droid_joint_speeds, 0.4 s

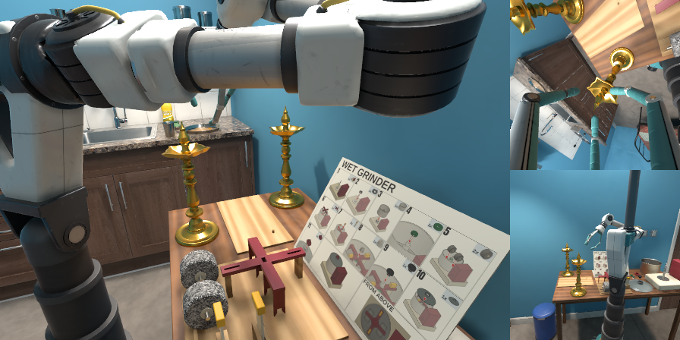R joints 119 97 -96 138 -68 69 65, 344 -193 413, 37 52 -77, -89 42 -15, 69, tips 0 -41 199, 36 20 200, -35 20 200. Torso joints 402. Base. Camera -297 -559 509, 87 34 -35, 34 -94 -5

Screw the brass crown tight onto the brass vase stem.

[0.06, 0.39, -0.20, -0.03, 0.15, -0.12, -0.49, 0.60, 0.000, 0.000, 0.000, 0.000, 0.000, 0.000, 0.000, 0.000, 0.000, 0.001, 0.000, 0.000, 0.000]
